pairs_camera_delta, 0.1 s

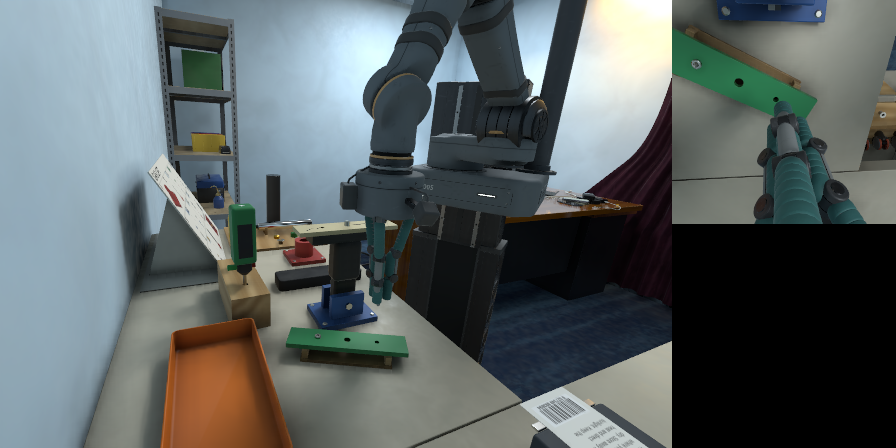R 71 113 535, -4 95 30, 38 -26 89, 9. Base. Camera 1169, 5 -96 -28

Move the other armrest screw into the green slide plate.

position x=-1 y=+30 z=-2 rotation rx=-0.8 ry=+3.7 rz=+1.4 grip=-9 | base forward=+0 left=+0 turn_left=+0.0
